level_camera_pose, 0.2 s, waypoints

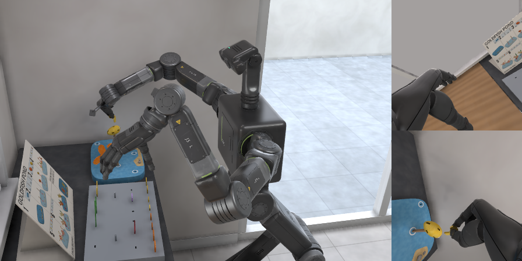R -368 873 1829, 28 86 42, -72 -10 69, 0, tips 15 38 124, 17 51 126, 7 44 63, -10 42 56, -22 41 51. L -154 607 956, 0 100 0, 98 0 20, 96, tips 15 12 123, 21 -106 124, 4 -106 125, -13 -107 122, -28 -104 102. Base. Camera 1089, 1 46 89, 100 -3 0
R408718707528586542428490569000t500500500i500500500m500500500r500500500l500500500 L461652489500600500598500520096t500500500i500500500m500500500r500500500l500500500 B500500500

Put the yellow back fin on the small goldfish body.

R407722710528586542429490570000t502510497i502489496
